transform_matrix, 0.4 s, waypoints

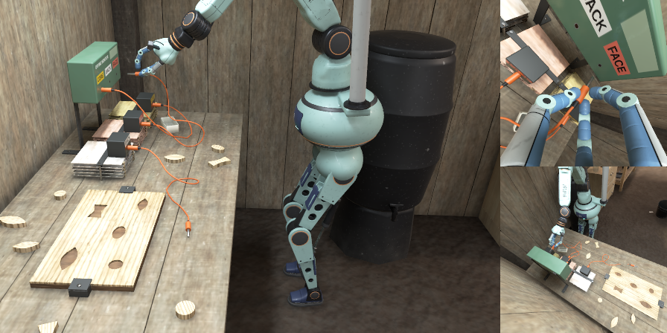R 653 98 1057, 76 -11 -64, 19 -90 39, 14, tips 0 -14 149, 16 9 146, -11 8 150. Base. Camera 326 1684 1529, -3 -88 -47, -100 2 3
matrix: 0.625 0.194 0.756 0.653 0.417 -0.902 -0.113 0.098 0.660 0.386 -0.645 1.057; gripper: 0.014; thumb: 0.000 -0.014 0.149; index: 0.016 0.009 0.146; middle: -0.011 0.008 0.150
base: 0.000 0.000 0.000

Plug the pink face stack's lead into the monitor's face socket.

matrix: 0.628 0.190 0.754 0.656 0.415 -0.902 -0.118 0.096 0.658 0.387 -0.646 1.053; gripper: 0.000; thumb: 0.000 -0.009 0.147; middle: -0.005 -0.001 0.145
